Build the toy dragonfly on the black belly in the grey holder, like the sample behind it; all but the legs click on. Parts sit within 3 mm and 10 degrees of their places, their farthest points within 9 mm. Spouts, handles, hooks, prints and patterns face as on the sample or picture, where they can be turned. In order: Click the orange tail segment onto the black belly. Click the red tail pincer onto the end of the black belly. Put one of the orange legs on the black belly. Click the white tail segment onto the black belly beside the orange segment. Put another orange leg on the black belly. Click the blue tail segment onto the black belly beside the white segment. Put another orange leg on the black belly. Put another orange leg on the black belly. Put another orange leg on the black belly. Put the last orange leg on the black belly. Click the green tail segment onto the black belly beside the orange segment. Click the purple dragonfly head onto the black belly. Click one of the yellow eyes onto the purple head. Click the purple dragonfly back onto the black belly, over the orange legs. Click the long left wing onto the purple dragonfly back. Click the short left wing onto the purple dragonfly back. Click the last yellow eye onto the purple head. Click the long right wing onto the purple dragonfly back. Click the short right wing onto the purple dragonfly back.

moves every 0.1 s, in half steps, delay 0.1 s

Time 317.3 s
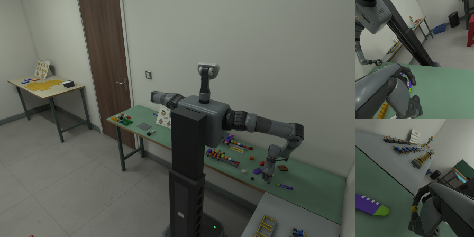C528 R653771531501600500445500417004t517531607i525558608m506544566r487540558e656658502 L485745694500600500471500596013t518475608i526433609m506456575r487460567e457663644

R445408549500496500500
R425432569498496502500
R411464583498496502500m500501499r500502499
R403488591498494500500e513530578
R401496593500494500500
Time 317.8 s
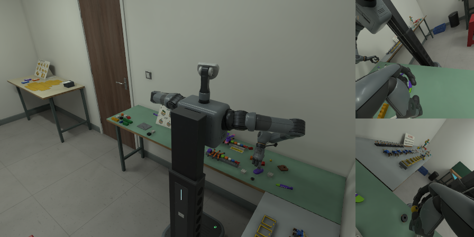C528 R635753547501600499447500415003t516532607i525558609m506545563r486542556e657652503 L485744694500600500471500596013t518475608i526433609m506456575r487460567e457663644

R401500593500496502500
R401500591500496502500
R399502589500494500500
R401500589
R401500591502496500500
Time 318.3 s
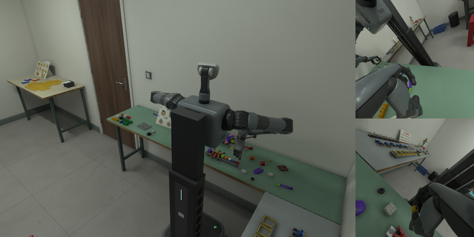C528 R608753572501600499452499412004t516532607i525558609m506545563r486543556e656664530 L485744694500600500471500596013t518475608i526433609m506456575r487460567e457663644

R401502591502494500500
R401502591502494500500
R401500589502496500500
R403502589502496502500
R403504589502494502500
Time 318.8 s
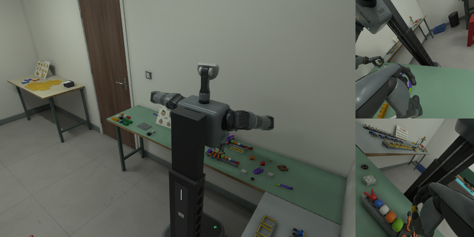C528 R581754597501600499455499410004t516532607i525558609m506545563r486543556e641674558 L485745694500600500471500596013t518475608i526433609m506456575r487460567e457663644

R411514583502494500500
R425526569502496500500
R445540549
R470546528
R490542512t503506498
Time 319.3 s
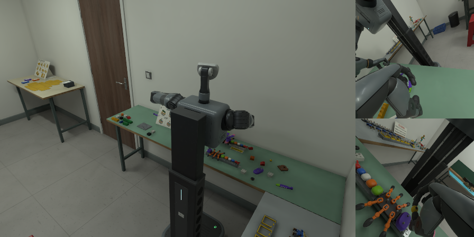C528 R561760615501600498459499409004t516532607i525558609m506545563r486543556e616680576 L484745694500600500471500596013t518475608i526433609m506456575r487460567e457663644

R500526502
R502512498502498500500
hold
hold
hold
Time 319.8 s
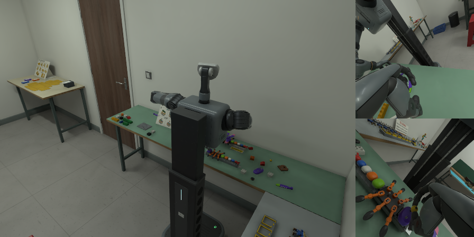C528 R561765616501600500459500409004t517531607i525558609m506545563r486543556e612683577 L485745694500600500471500596013t518475608i526433609m506456575r487460567e457663644

R506502500
R508506500
R504510498
R498510498
R494508496
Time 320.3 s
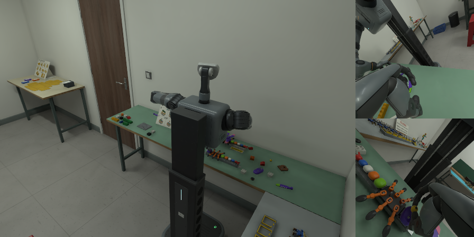C528 R562767615500600500459500409004t517531607i525558609m506545563r486543556e612683576 L485745694500600500471500596013t518475608i526433609m506456575r487460567e457663644

R494506496
R498508498
R502508500
R502504502
R502504500
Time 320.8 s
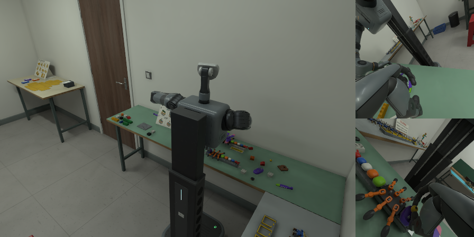C528 R561768615500600500459500409004t517532607i525558609m506545563r486543556e611684576 L485745694500600500471500596013t518475608i526433609m506456575r487460567e457663644

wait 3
Rt501503499i500497499
Rt500499500i500499500
Ri500501500
Rt500498500i500502500
Rt500498500i500502500
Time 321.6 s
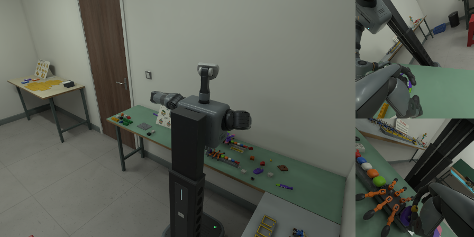C528 R561768615501600500459500409006t517530607i525559609m506545563r486543556e611684576 L485745694500600500471500596013t518475608i526433609m506456575r487460567e457663644

Rt500497500i500503500
Rt500495501i500504500
Rt500495501
Rt501495501
hold
Rt501497501
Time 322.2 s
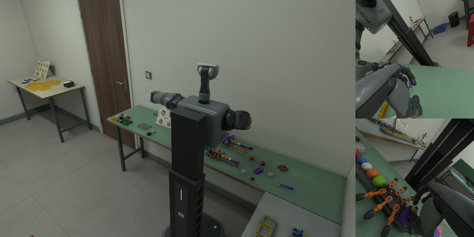C528 R561769615501600500459500409012t517526607i526564609m506545563r486543556e611684576 L485745694500600500471500596013t518475608i526433609m506456575r487460567e457663644

R502498502
R502494500
R502488500
R500482500t501500500
R498478500t500502500i500501500m500499503r500499503
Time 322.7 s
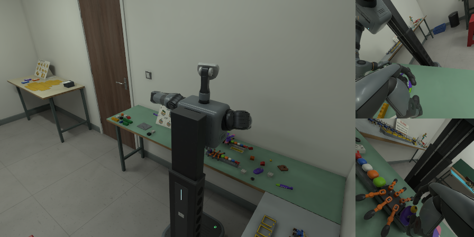C528 R562767615501600500459500409015t518523608i526564609m506545563r486543556e611684576 L485745694500600500471500596013t518475608i526433609m506456575r487460567e457663644

R498482498t500504500m500499507r500498506
R500490498m500498507r500498507
Rm500499507r500498507
Rm500500505
R500500500m500501504r500500503
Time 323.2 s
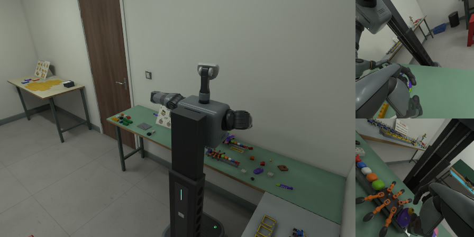C528 R561764615501600500459500409011t518527608i526565609m506543572r487540564e613682576 L485745694500600500471500596013t518475608i526433609m506456575r487460567e457663644

Rt500504500i500495500r500500502
R498498500
Rt500504500i500495500
R500498498i500495500
Rt500502500i500495500
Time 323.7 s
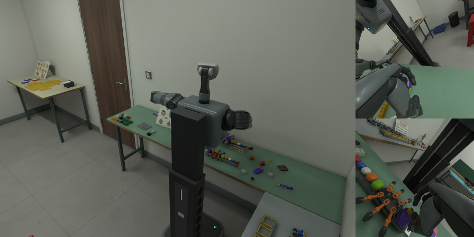C528 R561763615501600500459500409005t518531608i525560609m506544575r487540567e613682576 L485745694500600500471500596013t518475608i526433609m506456575r487460567e457663644

R500500498i500495500
Rt499503500i499495500
Rt499504500i499495500
R500502498t500504500i500495500
R500508498t500505500
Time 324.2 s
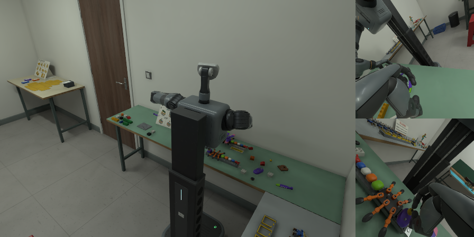C528 R561764615501600500459500409000t517535608i524552609m506544575r487540567e613682576 L485745694500600500471500596013t518475608i526433609m506456575r487460567e457663644

R500514500t500505500
R500516500t500504500
R502520500t500503500
R502526500500500502500
R502532500
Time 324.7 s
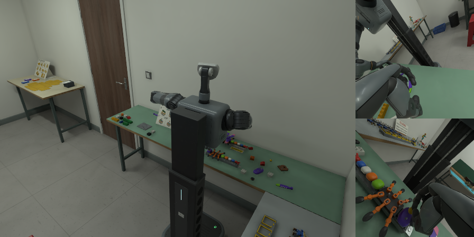C528 R561765615500600500459500409000t517538607i524551608m506544575r487540567e612682576 L485744694500600500471500596013t518475608i526433609m506456575r487460567e457663644

R502536500
R502536500t500502502
R504536500t500499501i500499500
Rt501504499i500495498m500500498r500500498
Rt501509497i499490495m500500497r500500497
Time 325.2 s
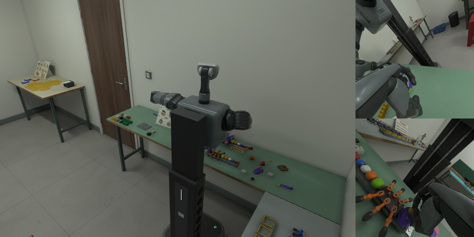C528 R561766615500600499459499409000t517539604i524551605m506544575r487540567e611683576 L484744694500600500471500596013t518475608i526433609m506456575r487460567e457663644

Rt502511498i499489496
Rm500500497r500500497
R504516502t501508500i499492498
R504490502t500495507i500507506m500500501r500500501
R516462494500510500500t499477511i502525509m500500504r500500503
R538434480500528500500t500473507i503531507r500500504
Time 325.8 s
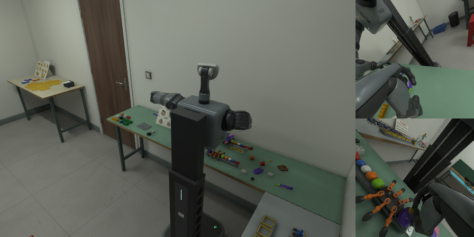C528 R561765615500600500459500409000t517539605i524551607m506544570r487540563e613683576 L484745694500600500471500596013t518475608i526433609m506456575r487460567e457663644

R566436463500548500500t500477504m500500503
R591460449500566500500t500488500 L504496496
R603482441498576502500
R605496441498578502500t500498500
R603500443498578500500
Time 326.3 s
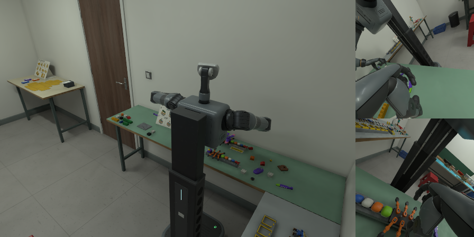C528 R580753605500600500422500438036t517511613i527582614m506544575r487540567e641677556 L485744694500600500470500596013t518475608i526433609m506456575r487460567e457663644

R601500445498578500500 L496502498
R601500443500578500500
R605502443500578500500
R605502443500578500500
R605502443500578500500
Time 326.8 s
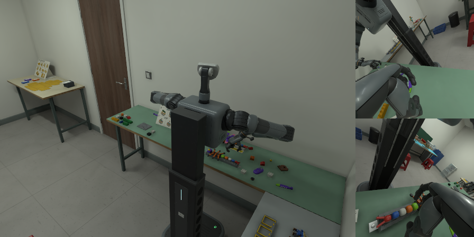C528 R607753590500600500400500506036t517510613i527582614m506544575r487540567e655670517 L485745694500600499471501596013t518475608i526433609m506456575r487460567e457663644

R603502445498576500500 L500500502
R605502445498578500500
R603508445500578500500
R603518443500576498500
R591538449500568498500
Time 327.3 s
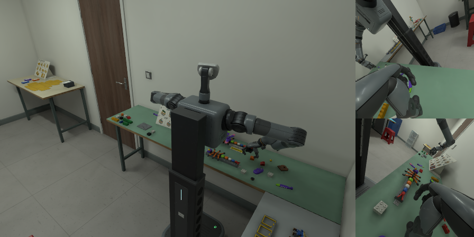C528 R636753574499600500430500571036t517510613i527582614m506544575r487540567e652657488 L485744694500600499471501596013t518475608i526433609m506456575r487460567e457663644

R572560461500554498500
R546570475500534500500
R522566490500516500500
R504548498500506498500
R498528500
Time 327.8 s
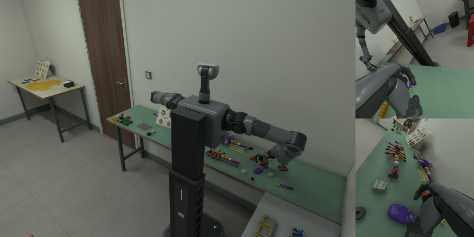C528 R652767565499600499465500594036t517510613i527582614m506544575r487540567e648661481 L485744694500600500471500596013t518475608i526433609m506456575r487460567e457663644

hold
R500504500
hold
R500500502
hold
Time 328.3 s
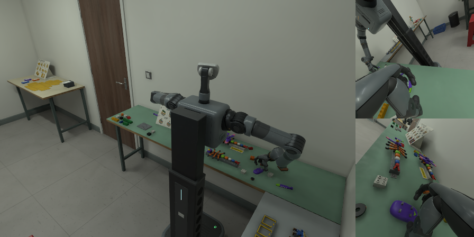C528 R652771565500600499466501594036t517510613i527582614m506544575r487540567e647664482 L485744694500600500471500596013t518475608i526433609m506456575r487460567e457663644

R500502502502498500500
R500506504
R500510504500498502500
R502512506500498502500
R502514504
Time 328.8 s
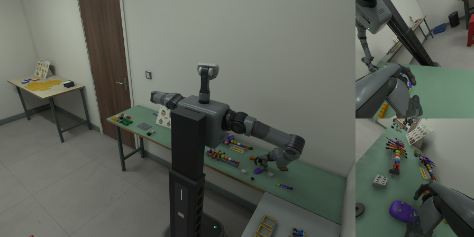C528 R652772566500600500465500594036t517510613i527582614m506544575r487540567e647665482 L485744694500600500471500596013t518475608i526433609m506456575r487460567e457663644

R500516502
R500520500
R500520498
R500518500
R500514500
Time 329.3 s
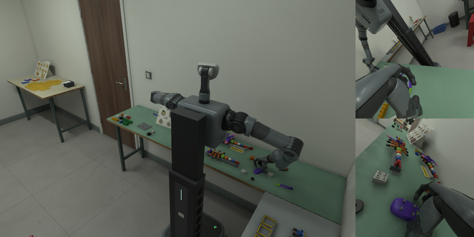C528 R653777566499600500464500593036t517510613i527582614m506544575r487540567e647669484 L485745694500600500471500596013t518475608i526433609m506456575r487460567e457663644

R500510500
R500510500
R500508500
hold
hold
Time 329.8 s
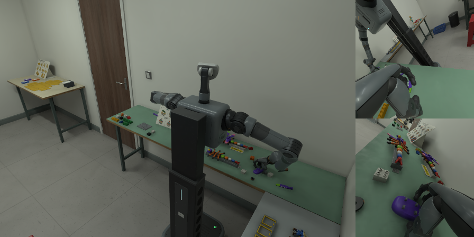C528 R653779566499600500465500594037t517510613i527582614m506544575r487540567e647671485 L484744694500600500471500596013t518475608i526433609m506456575r487460567e457663644

Rt500504496i500497496 L502500500
Rt500506495i499495495
hold
Rt500505498i499495498
Rt500505500i499495500
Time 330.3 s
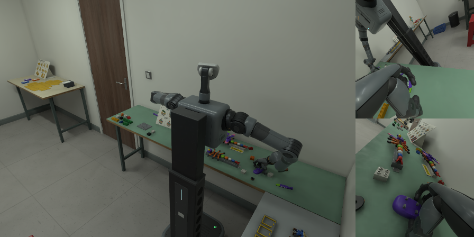C528 R653780566499600500465500593029t517515608i527577609m506544575r487540567e647672485 L485745694500600500471500596013t518475608i526433609m506456575r487460567e457663644

Rt500505500i499495500
Rt500501500i500499500
Rt501503499i500497498m500500498r500500498
Rt501506498i500494497m500500497r500500497
Rt501508498i499493497
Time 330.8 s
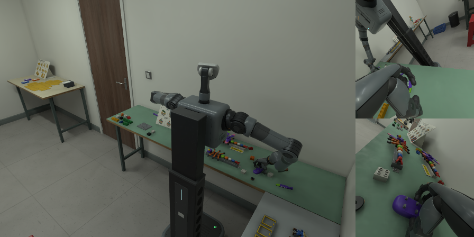C528 R653780566499600500464500593025t517518608i526574609m506544574r487540566e646672485 L485745694500600500471500596013t518475608i526433609m506456575r487460567e457663644

Rt501508498i500492498m500500497r500500497
Rm500500497r500500497
Rm500500497
Rm500500497r500500497
Rm500500497
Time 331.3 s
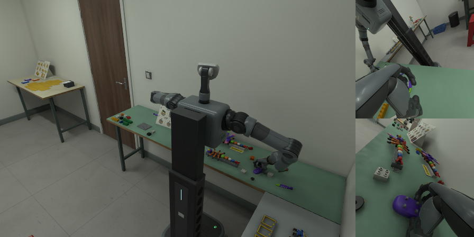C528 R653780566499600500464500593024t517518608i526574609m506544569r487540561e646672484 L485745694500600500471500596013t518475608i526433609m506456575r487460567e457663644

R500496500
R500474500m500500497r500501497
R498446500500498500500
R490420506500492500500
R476404514500482500500m500501498r500501499
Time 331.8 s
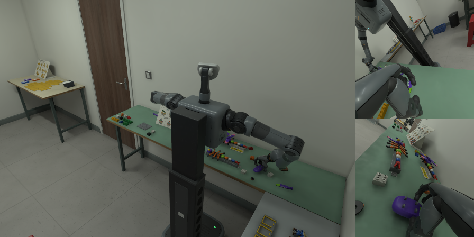C528 R652772566499600500463500593024t517519607i526574609m506544565r487541557e647667483 L485745694500600500471500596013t518475608i526433609m506456575r487460567e457663644

R446406529500464500500
R421422543500446500500
R403452553500432502500
R395478559500426502500
R391494561500424502500
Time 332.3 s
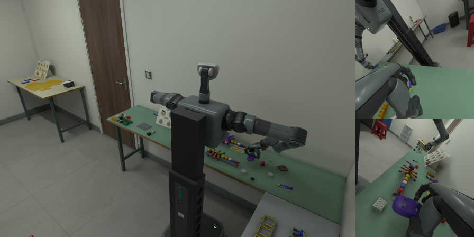C528 R634753577500600501427500568025t517519607i526574609m506545564r487542557e652656488 L485745694500600500471500596013t518475608i526433609m506456575r487460567e457663644

R391498561500422500500
R391498559500422500500
R389496561500424500500
R391498561500426500500
R391498559500426500500e468532646
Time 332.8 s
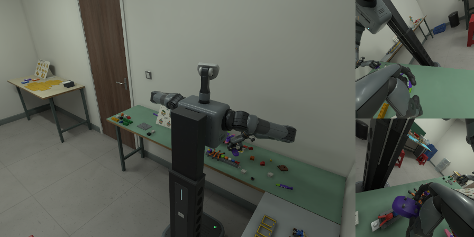C528 R604753593500600500400500504025t517519607i526574609m506545564r487542557e655670517 L485744694500600500471500596013t518475608i526433609m506456575r487460567e457663644

R393502559500426500500e450526649
R395508557502428500500e434524645
R407524549502436500500
R424536539500448500500
R452544525500470500500
